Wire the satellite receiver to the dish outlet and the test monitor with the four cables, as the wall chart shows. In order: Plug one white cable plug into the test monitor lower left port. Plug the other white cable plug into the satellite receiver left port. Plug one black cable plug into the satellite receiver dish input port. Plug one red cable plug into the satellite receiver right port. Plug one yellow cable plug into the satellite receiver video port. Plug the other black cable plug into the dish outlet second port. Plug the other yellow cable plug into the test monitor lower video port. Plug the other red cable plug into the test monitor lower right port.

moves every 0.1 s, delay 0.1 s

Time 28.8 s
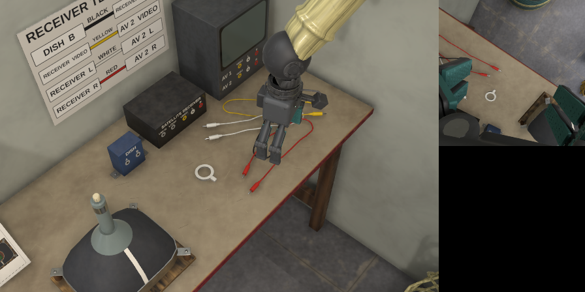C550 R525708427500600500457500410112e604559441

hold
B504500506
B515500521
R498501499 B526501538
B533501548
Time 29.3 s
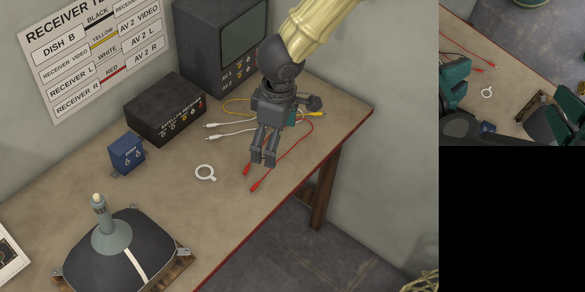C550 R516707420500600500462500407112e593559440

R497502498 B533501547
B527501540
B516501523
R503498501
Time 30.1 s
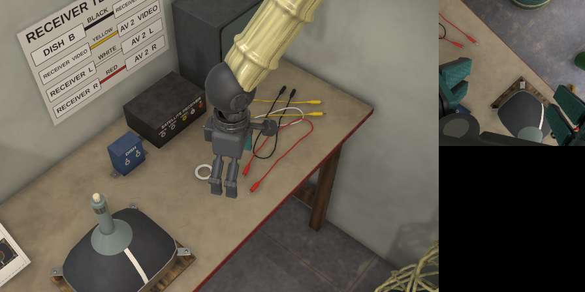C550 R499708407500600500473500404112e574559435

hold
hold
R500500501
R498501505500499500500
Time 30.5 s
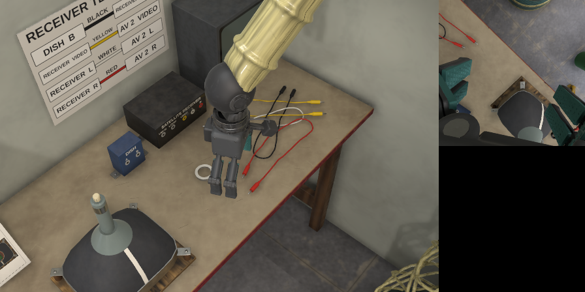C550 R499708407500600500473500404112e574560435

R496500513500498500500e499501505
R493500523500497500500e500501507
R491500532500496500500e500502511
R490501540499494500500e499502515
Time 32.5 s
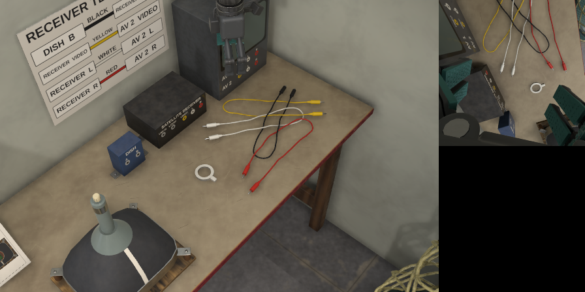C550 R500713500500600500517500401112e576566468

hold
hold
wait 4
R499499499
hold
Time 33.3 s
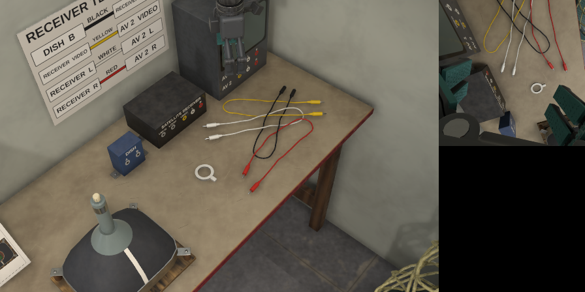C550 R500713500500600500517500401112e576566467

hold
hold
R501502500
R500506500e500506500
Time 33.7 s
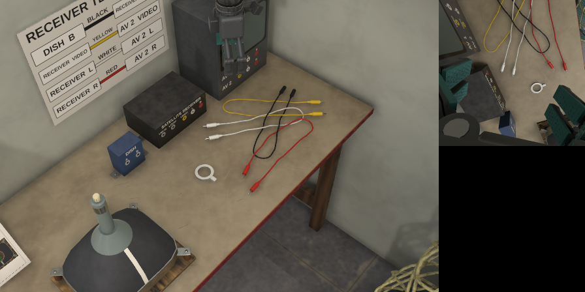C550 R500713500500600500517500401112e576567467

R500511500e501512500
R500516499e501517500
R500520499e500520500
R500524500e498523501
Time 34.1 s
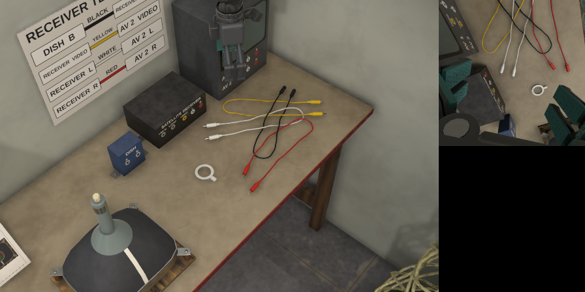C550 R500721500500600500517500401112e576574468

R500525500e497523501
R500523500e498521501
R500519499e500519500
R500518499e500519500
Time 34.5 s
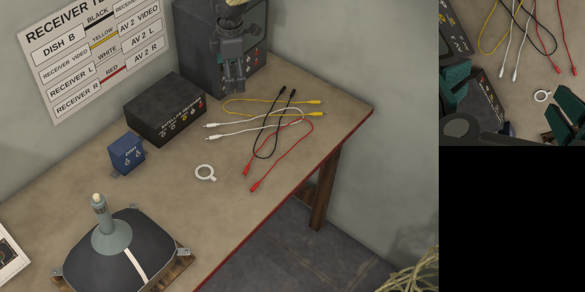C550 R500731500500600500517500401112e575583468

R500518500e500519500
R500518500e501519500
R500519500e501520500
R501520499e500521500
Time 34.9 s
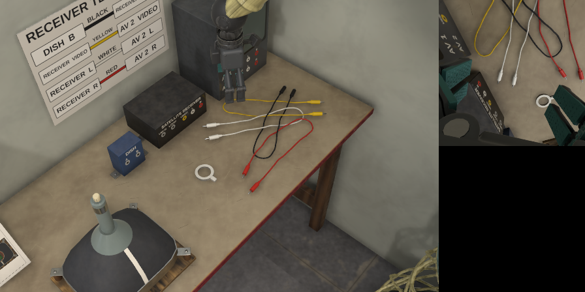C550 R500740500500600500517500401112e575592468

R500521500e500521500
R500520500500499500500e500521500
R500520500e500520500
R500519499e500519500
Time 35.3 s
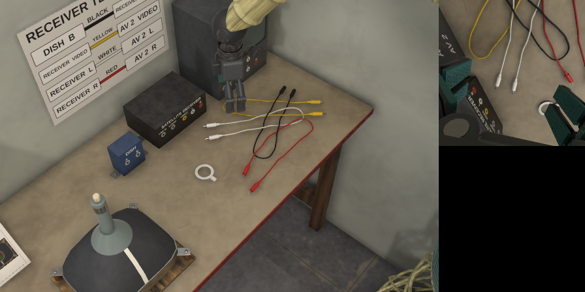C550 R500748500500600500517500402112e575601468

R500519499e500520500
R500520500e500521500
R500520500e500521500
R500519500e501520500
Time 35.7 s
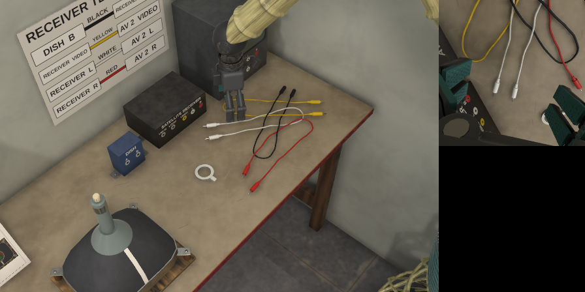C550 R500758500500600500517500402112e575610468

R500516499e502518499
R500511500e503515498
R500506500e502508499
hold
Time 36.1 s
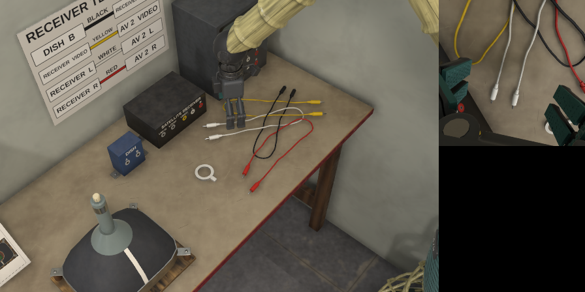C550 R500762500500600500517500402112e576616467

hold
hold
hold
hold
R498504502500501500476
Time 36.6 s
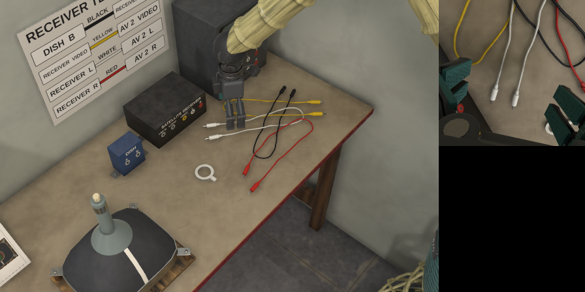C550 R500762500500600500517500401112e576616468

R495509505500501500460
R493512506500501500460
R494512506500501500460
R494511505500500500466
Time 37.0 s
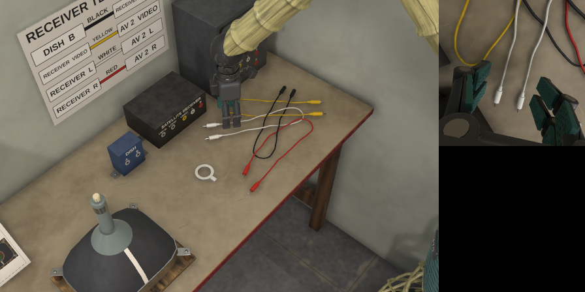C550 R498767502500600500516500401057e573620470

R494511505500500500469
R495512505
R496512503501501500500
R498511501
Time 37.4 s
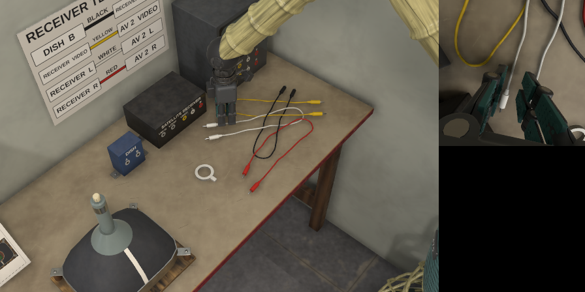C550 R495772504500600500515500401026e569624472

R499508500500500500500
R501504500
hold
R500500499
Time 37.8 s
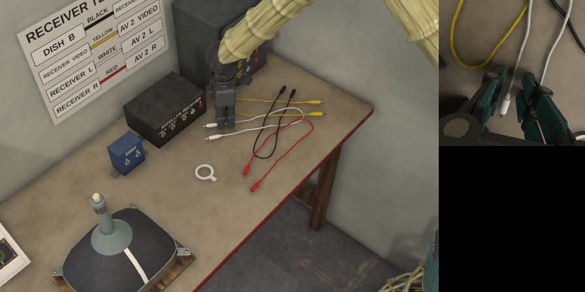C550 R495774505500600500515500401026e568625472

hold
hold
R500502500
R500504500
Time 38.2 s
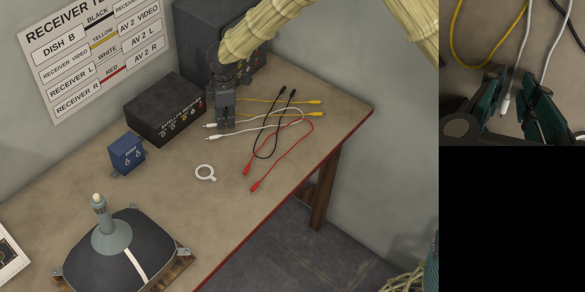C550 R495775505500600500515500401026e568626472

R500504500
R500504500
R500504499
R500500500
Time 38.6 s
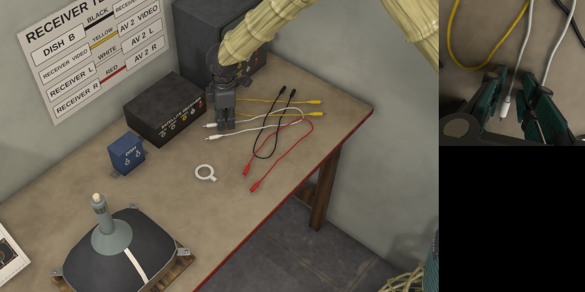C550 R495776505500600500515500401026e567627473

hold
hold
R500500499
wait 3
R501500500500499500474
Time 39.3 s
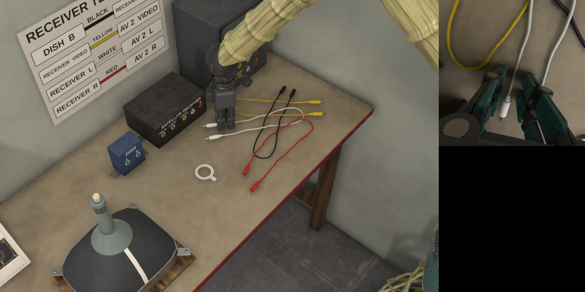C550 R495776505500600500515500401026e567626473

hold
hold
hold
R500498500
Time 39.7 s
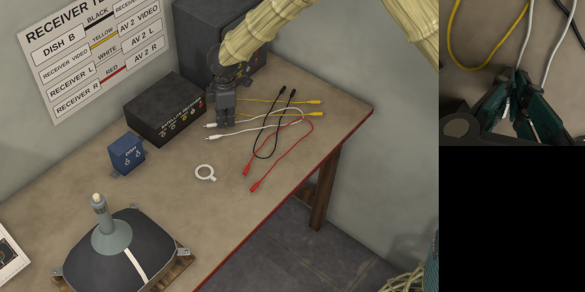C550 R495776505500600500516500401006e567626473

R501489500
R504479502500502500500
R516475512500511500500
R530478524500520500500
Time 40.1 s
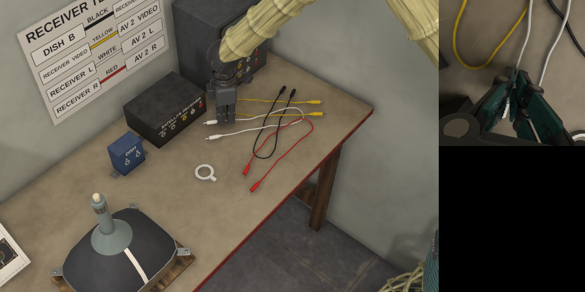C550 R497770506500600500513500401006e572622472

R541486532500526500500
R546494536500530499500
R548498537500532499500
R547499537500531499500
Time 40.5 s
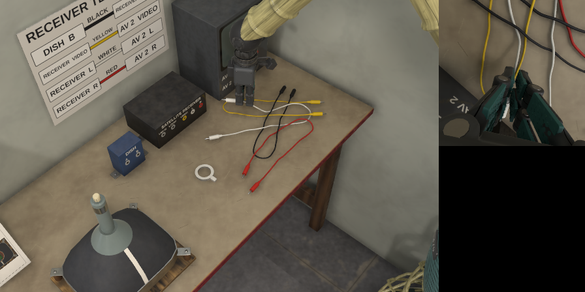C550 R518765522500600500465500406006e581616474

R542499534500528499500
R534500530500524500500
R520503524500517500500
R507506519501510499500
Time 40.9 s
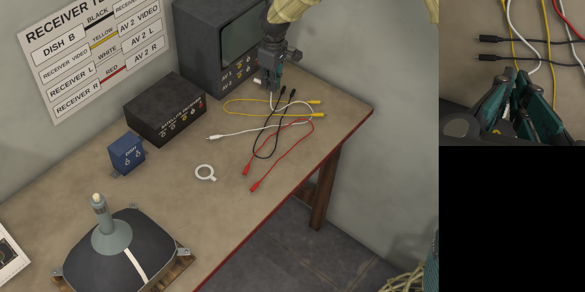C550 R533765535499600499434499424006e585615478

R497506513501504499500
R494504507
R497502503500500500500
hold
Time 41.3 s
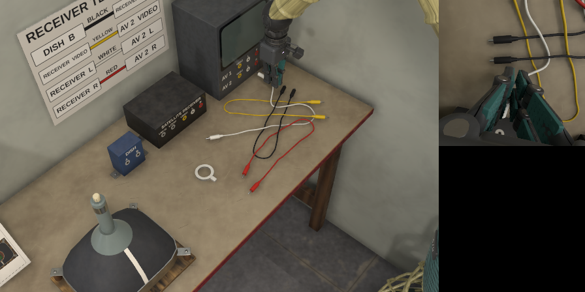C550 R532767539500600500432500427006e582617480

hold
R500499500
hold
hold
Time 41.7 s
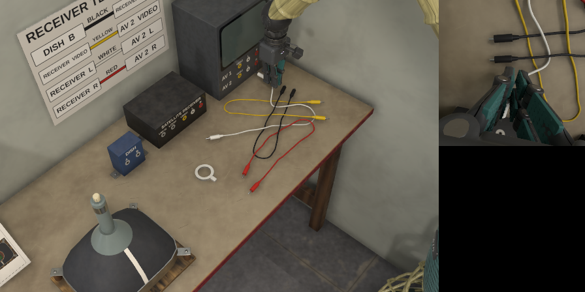C550 R532767539500600500432500427006e582618480

hold
R501499500
hold
hold
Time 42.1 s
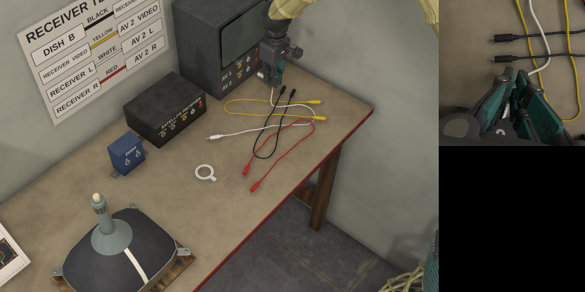C550 R532767539500600500432500427006e583617480

hold
hold
hold
hold
